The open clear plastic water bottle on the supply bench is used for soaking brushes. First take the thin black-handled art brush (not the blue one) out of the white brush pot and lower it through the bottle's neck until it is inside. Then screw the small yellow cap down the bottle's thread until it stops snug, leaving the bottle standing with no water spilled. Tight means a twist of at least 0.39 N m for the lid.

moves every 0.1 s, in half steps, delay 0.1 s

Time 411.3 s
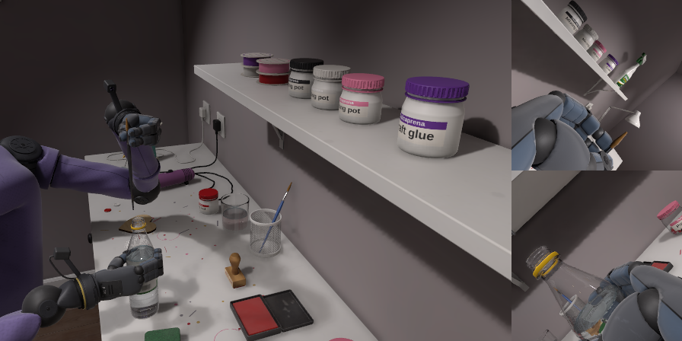C522 R442628439529503596596500471037t517515605i526568606m507568606e352648359 L441563438484502401401500516001t517469606i526452607m507452607e421627525

Le493454556
L497496502e493454552
Le492454545
Le491454539
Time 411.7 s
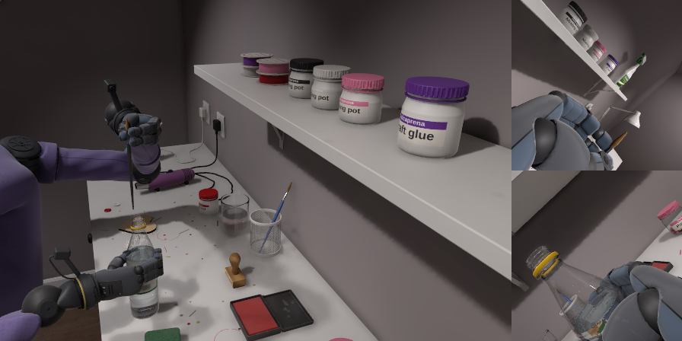C522 R442628439529503596596500471037t517515605i526568606m507568606e352647359 L441563438484502401401500516001t517469606i526452607m507452607e420617537

Le488454535
L497496500e489456530
Le490458527
Le491462521
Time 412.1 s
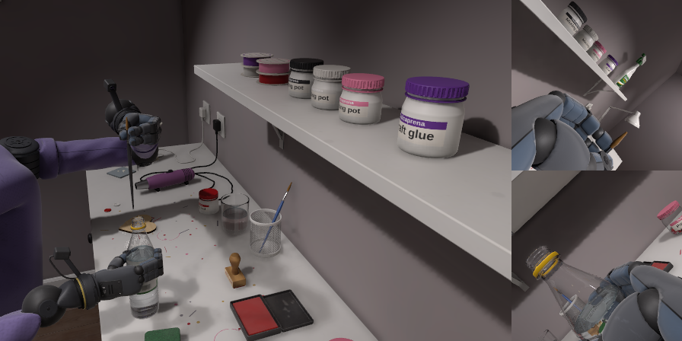C522 R442628439529503596596500471037t517515605i526568606m507568606e352647359 L441563438484502401401500516001t517469606i526452607m507452607e418607545

L498496501e492470516
Le496486508
hold
hold
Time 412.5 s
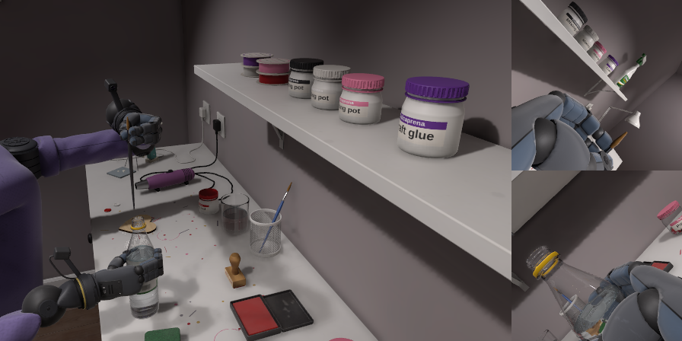C522 R442628439529503596596500471037t517515605i526568606m507568606e352647359 L441563438483503401401500517001t517469606i526452607m507452607e416601549

L497502500
L499508498
L499518498
L499528498
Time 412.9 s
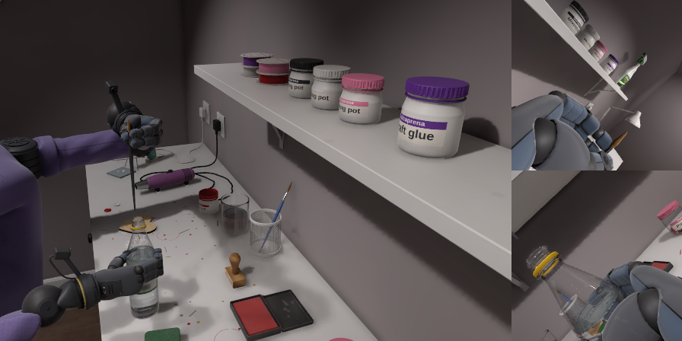C522 R442628439529503596596500471037t517515605i526568606m507568606e352647359 L441564438484503401401500516001t517469606i526452607m507452607e415601549

L499536498
L497542500
L497552500
L496560498
